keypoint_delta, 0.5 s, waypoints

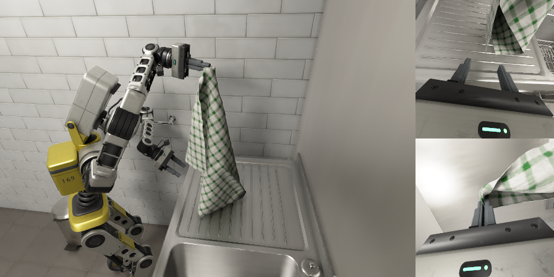R -11 239 811, 93 14 -35, -13 99 5, 3. L -153 764 899, 79 57 -21, -27 3 -96, 60. Camera 881, -1 54 84, 100 3 0

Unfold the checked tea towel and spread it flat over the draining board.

R500500500499504500500495500 L507506499499498498500499497
